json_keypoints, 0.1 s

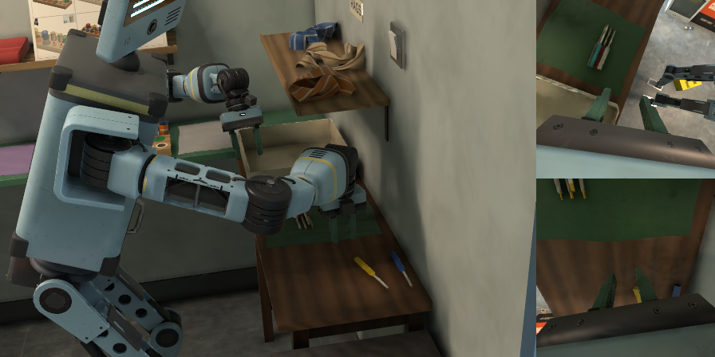R 567 -117 48, 1 0 -100, 98 18 1, 34. L 377 210 152, 9 -48 -87, -99 -17 -1, 51. Base. Camera 254 -1623 994, 8 89 -45, 99 -13 -8
{"right": {"points": [565.7, -117.0, 168.0, 540.3, -122.0, 47.7, 593.3, -112.4, 48.2]}, "left": {"points": [366.1, 267.7, 256.2, 342.2, 203.5, 151.5, 412.2, 215.7, 152.1]}, "base": [0.0, 0.0, 0.000]}

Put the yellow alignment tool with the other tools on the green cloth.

{"right": {"points": [581.0, -164.3, 167.0, 555.8, -170.4, 46.7, 608.4, -158.5, 47.2]}, "left": {"points": [366.2, 267.6, 256.3, 342.2, 203.4, 151.5, 412.3, 215.6, 152.2]}, "base": [0.0, 0.0, 0.001]}
